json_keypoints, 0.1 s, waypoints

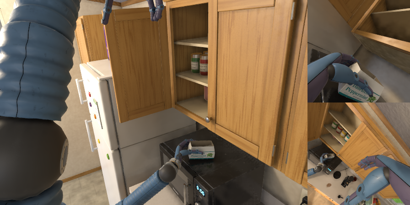R 438 43 1970, 0 0 -100, 100 0 0, 116, tips 15 -27 139, 23 111 142, 6 111 142, -11 111 137. L 840 306 1277, 98 -17 0, -17 -96 -21, 69, tips 15 2 142, 23 -83 143, 5 -81 143, -10 -82 138. Camera 224 -522 1964, 39 85 -36, 89 -44 -9
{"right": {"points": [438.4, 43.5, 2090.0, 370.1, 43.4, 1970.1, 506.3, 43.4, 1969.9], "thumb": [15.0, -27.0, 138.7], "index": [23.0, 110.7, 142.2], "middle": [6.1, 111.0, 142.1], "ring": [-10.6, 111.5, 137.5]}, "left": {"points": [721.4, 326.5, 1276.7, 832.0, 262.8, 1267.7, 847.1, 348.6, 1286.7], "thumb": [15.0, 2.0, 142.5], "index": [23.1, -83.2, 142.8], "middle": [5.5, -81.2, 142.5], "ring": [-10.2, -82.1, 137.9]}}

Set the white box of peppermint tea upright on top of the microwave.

{"right": {"points": [437.2, 43.1, 2090.0, 369.0, 43.1, 1970.0, 505.2, 43.1, 1970.0]}, "left": {"points": [724.2, 326.2, 1260.4, 836.1, 269.8, 1253.1, 848.6, 341.0, 1268.8], "thumb": [14.6, -8.1, 145.0], "index": [23.1, -77.6, 142.2], "middle": [6.1, -76.8, 141.8], "ring": [-10.2, -79.1, 136.7]}}
